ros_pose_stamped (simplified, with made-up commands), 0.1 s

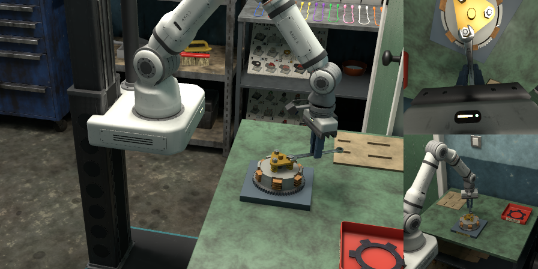R 558 -121 105, 0 0 -100, -51 86 0, 13. Base. Camera 555 -1464 890, -20 85 -49, 97 24 1
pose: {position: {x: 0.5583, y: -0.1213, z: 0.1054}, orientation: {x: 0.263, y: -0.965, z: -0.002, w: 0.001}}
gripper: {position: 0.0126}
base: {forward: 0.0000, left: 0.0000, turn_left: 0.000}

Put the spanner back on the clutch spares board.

pose: {position: {x: 0.5628, y: -0.1181, z: 0.1061}, orientation: {x: 0.259, y: -0.966, z: -0.002, w: 0.001}}
gripper: {position: 0.0000}
base: {forward: -0.0001, left: 0.0000, turn_left: 0.000}
